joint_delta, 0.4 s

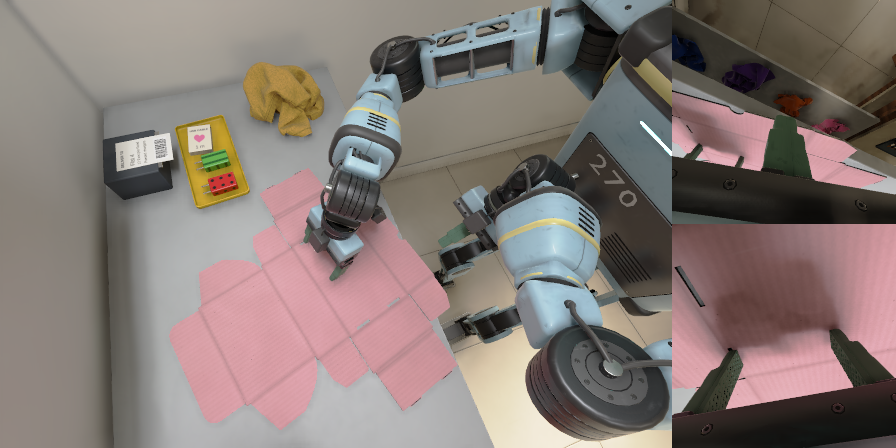R joints 82 34 -70 96 53 -81 42, 555 -157 17, 27 7 -96, -26 97 0, 90. L joints 103 -12 -109 114 50 -99 144, 298 -96 46, 49 0 -87, -20 97 -12, 0. Torso joints 430. Base. Camera 628 43 646, -18 -38 -91, -94 34 5

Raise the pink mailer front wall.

R486507495530497492522500 L484491490490475488501500 B500500500
